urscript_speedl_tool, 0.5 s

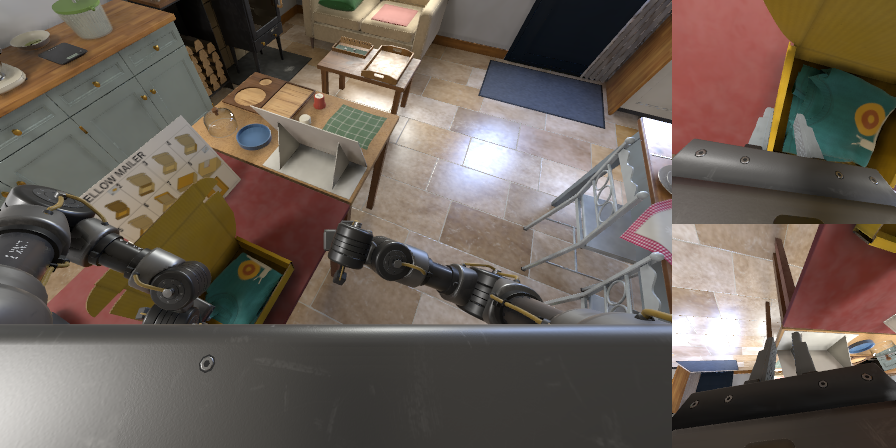R 28 609 311, 0 85 53, -100 0 0, 23. L -361 709 98, -22 97 11, 42 -1 91, 30. Base. Head 0 60. Camera 824, 0 87 50, 100 0 0

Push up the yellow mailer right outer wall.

speedl(in_tool([0.000, 0.000, 0.000, 0.00, 0.00, 0.00]), a=5) # right
rq_move(202) # right
speedl(in_tool([0.008, 0.003, -0.024, 0.00, 0.00, 0.00]), a=5) # left
rq_move(186) # left
set_base([0.000, 0.000, 0.000])
set_head([0.00, 0.00])
